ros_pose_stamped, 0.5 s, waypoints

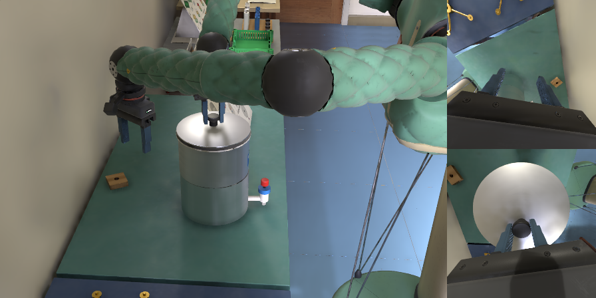R 668 59 304, 0 0 -100, -96 -27 0, 34. L 845 272 343, 0 0 -100, 82 -58 0, 67. Base. Camera 550 1469 1058, 5 -85 -52, -100 -6 0
right_pose: {position: {x: 0.6683, y: 0.0590, z: 0.3037}, orientation: {x: 0.797, y: -0.603, z: -0.001, w: 0.001}}
right_gripper: {position: 0.0341}
left_pose: {position: {x: 0.8453, y: 0.2721, z: 0.3429}, orientation: {x: -0.888, y: -0.459, z: 0.000, w: 0.000}}
left_gripper: {position: 0.0666}
base: {forward: 0.0000, left: 0.0000, turn_left: 0.000}

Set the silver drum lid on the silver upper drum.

right_pose: {position: {x: 0.6669, y: 0.0588, z: 0.2935}, orientation: {x: 0.797, y: -0.603, z: -0.001, w: 0.001}}
right_gripper: {position: 0.0241}
left_pose: {position: {x: 0.8452, y: 0.2722, z: 0.3428}, orientation: {x: -0.888, y: -0.459, z: 0.000, w: 0.001}}
